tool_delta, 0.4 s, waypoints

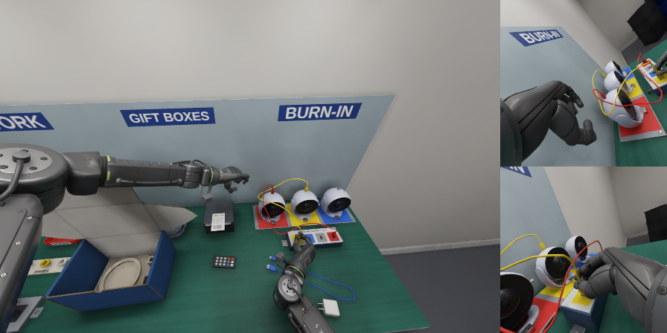R 183 595 320, -5 38 92, 97 -22 14, 0, tips 15 33 103, 21 44 105, 5 44 106, -9 36 47, -19 35 43. L -35 450 439, 34 91 23, -82 41 -41, 15, tips 14 -20 91, 14 -59 92, 6 -37 63, -9 -34 56, -18 -33 50. Base. Camera 1460, 0 63 78, 100 0 0

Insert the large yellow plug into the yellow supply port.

R494493504488496505500t508546460i491471482m497472479r500500500l500500500 L500500500500500500501t500499501i500500500m500500500r500500500l500500500 B500500500
